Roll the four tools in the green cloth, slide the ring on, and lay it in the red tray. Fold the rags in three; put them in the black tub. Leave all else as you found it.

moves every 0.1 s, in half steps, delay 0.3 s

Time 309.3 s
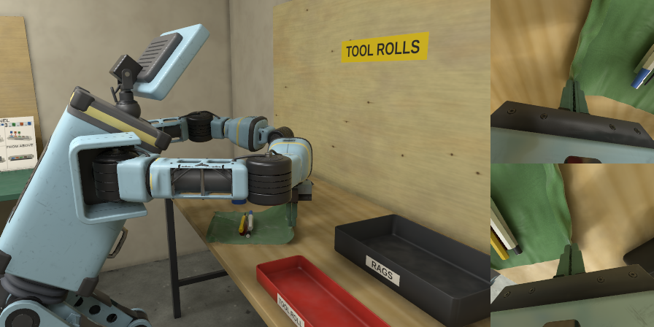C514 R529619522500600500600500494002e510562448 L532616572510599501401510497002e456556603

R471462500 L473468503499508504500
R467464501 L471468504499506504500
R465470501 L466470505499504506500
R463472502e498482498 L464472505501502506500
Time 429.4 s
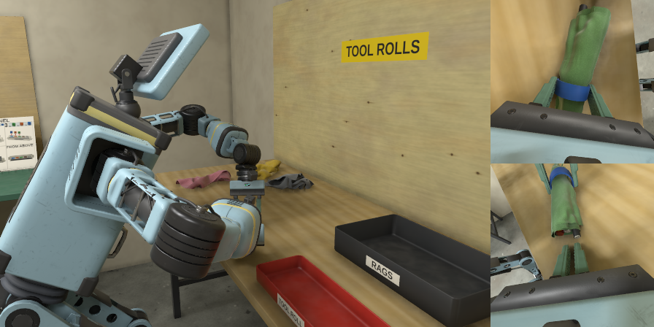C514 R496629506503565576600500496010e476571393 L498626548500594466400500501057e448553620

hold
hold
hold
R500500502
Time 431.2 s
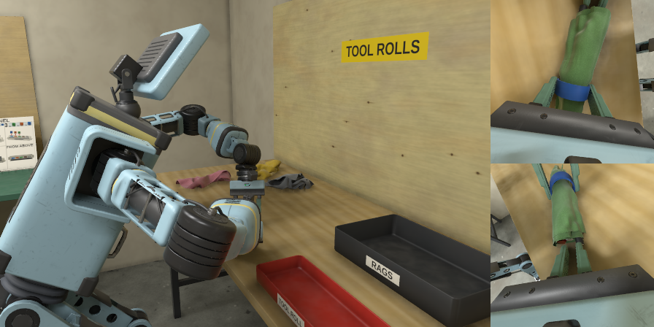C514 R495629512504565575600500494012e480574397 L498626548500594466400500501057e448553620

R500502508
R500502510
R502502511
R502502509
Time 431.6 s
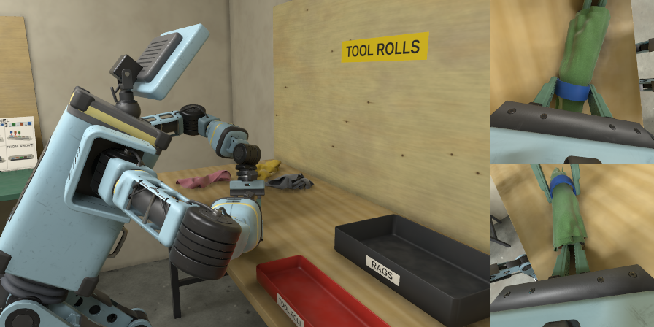C514 R496629514505565576600500494012e482575398 L498626548500594466400500501057e448553620

R503500507
R502500509
hold
R501500506
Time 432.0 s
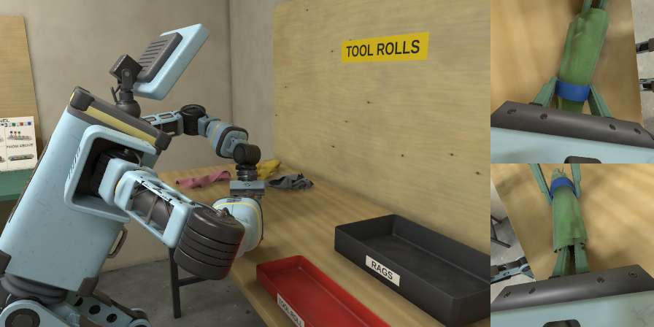C514 R496629516504565575600500494012e483576400 L498626548500594466400500501057e448553620

hold
hold
hold
L500500500500500500510
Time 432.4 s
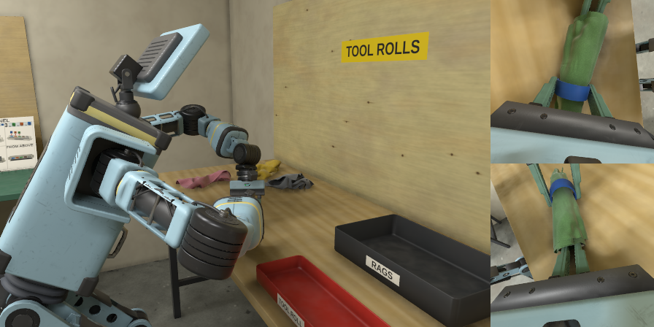C514 R496629517504565575600500494012e484576401 L498626548500594466400500501057e448553620

hold
hold
hold
L500500500500500500510
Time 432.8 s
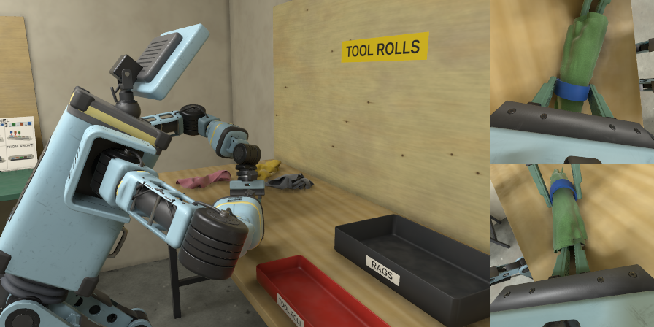C514 R496629517504565575600500494012e484576401 L498626548500594466400500501067e448553620

hold
hold
hold
L498500498
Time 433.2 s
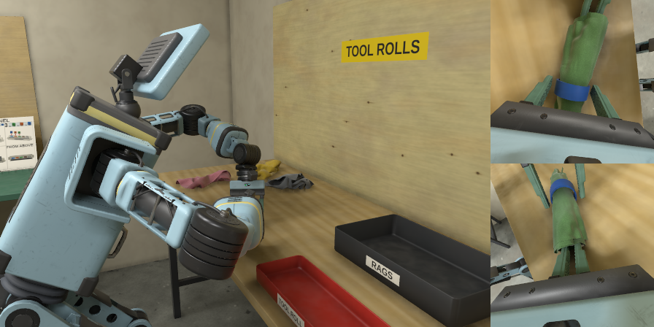C514 R496629517504565575600500494012e484576401 L498626548500594466400500501077e448553620

L499500494
L499500487
L498500481500502500500
L497502475500502500503
L498502471
L498502471502502500500
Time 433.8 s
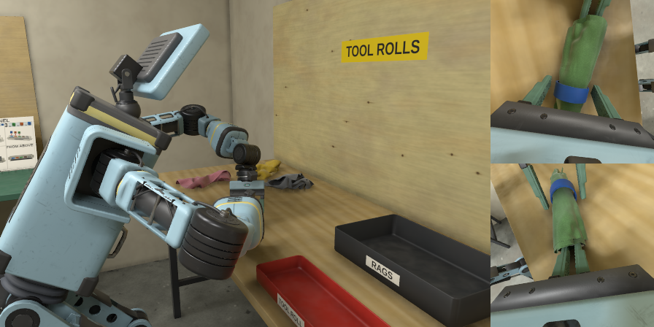C514 R496629517504565575600500494012e484576401 L498626546500594466400500501077e449553618

L496502471e514494474
Re504494503 L497502475e510494480
L498502479e507498485
L499504485500500500497
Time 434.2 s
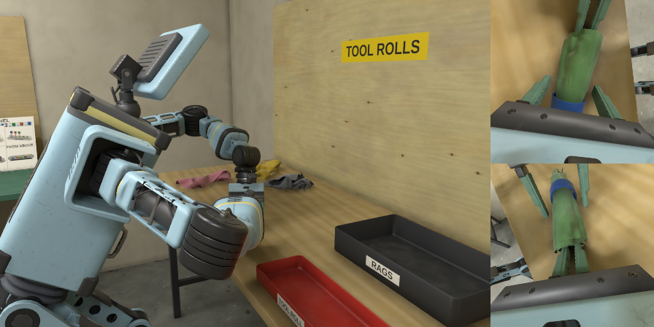C514 R496629517504565575600500494012e484576401 L498627540499594467400500503080e451553614

R500502500 L498506489502502500500
L497508493502500500497
R500502498 L498510498502500500500
L498508498502500500500
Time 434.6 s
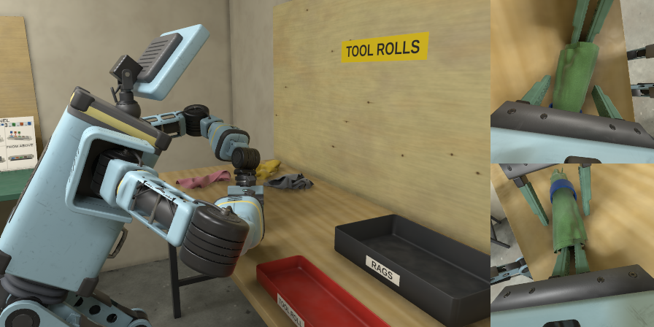C514 R496629517505565575600500494012e485575401 L497627536499595467400500503077e453553611

R500500498
hold
hold
L500500500500500500497
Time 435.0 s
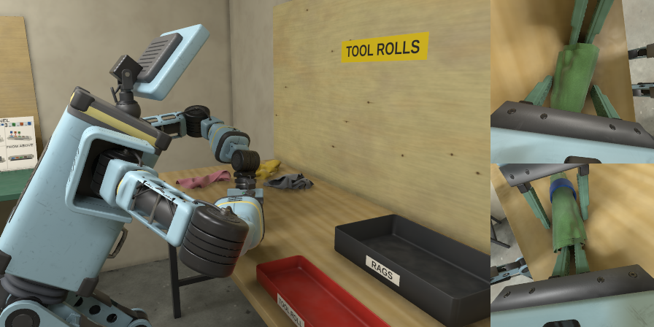C514 R496629517505565575600500494012e485575401 L497629535499595469400500503074e453553610

hold
R498500498 L500500500500500500497
hold
R500500500500500500503 L500500500500500500497
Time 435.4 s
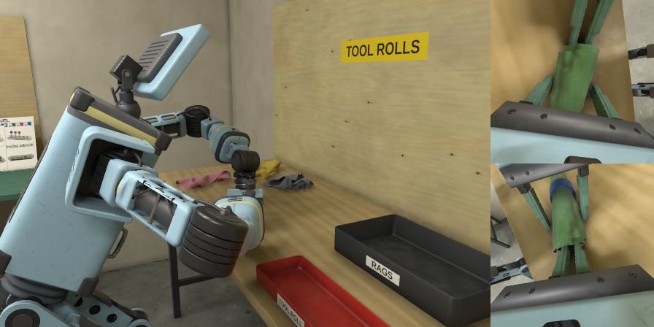C514 R496629517505565575600500494012e485575401 L497629535499595469400500503071e453553610

R500500500500500500503
R500500500500500500497 L500500500500500500497
hold
hold
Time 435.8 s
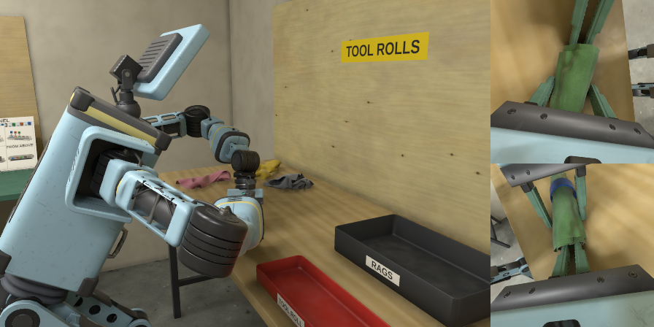C514 R496629517505565575600500494015e484575401 L497629535499595469400500503065e453553610

hold
R500500500500500500497 L500500500500500500497
hold
R498500500 L500500500500500500497
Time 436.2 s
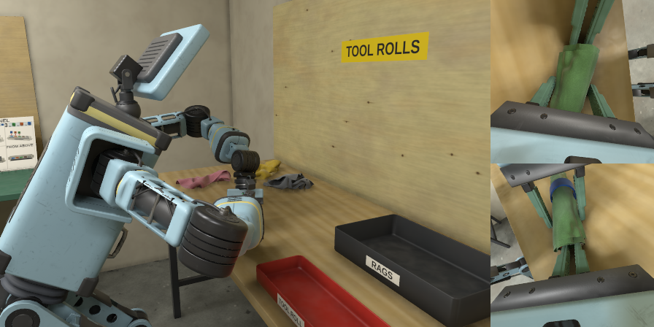C514 R496629517505565575600500494012e484575401 L497629535499595469400500503062e453553610

hold
L500500500500500500497
hold
L500500500500500500497
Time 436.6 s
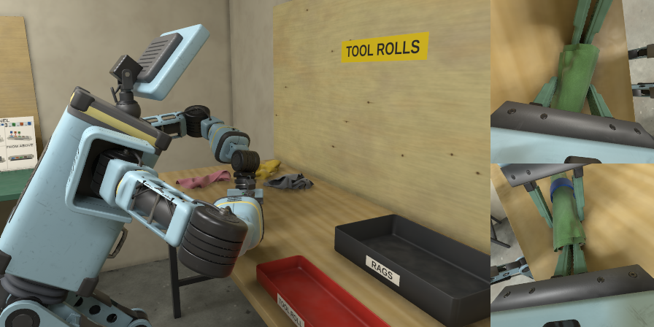C514 R496629517505565575600500494007e484575400 L497629535499595469400500503056e453553610

hold
hold
hold
L500500500500500500497
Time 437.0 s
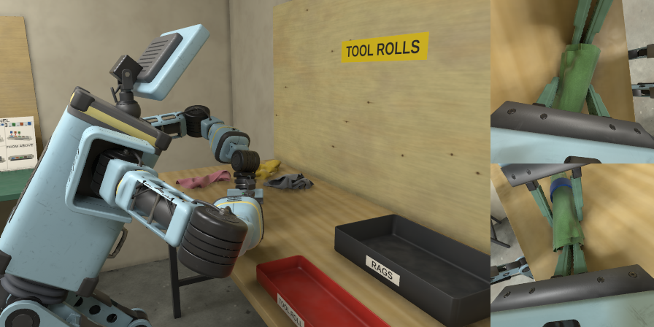C514 R496629517505565575600500494007e484575400 L497629535499595469400500503050e453553610

hold
L500500500500500500497
hold
hold
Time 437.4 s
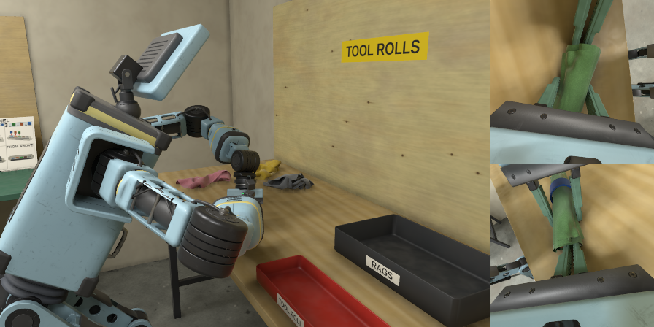C514 R496629517505565575600500494007e484575400 L497629535499595469400500503047e453553610

hold
L500500500500500500497
R498500502
L498500500500500500497
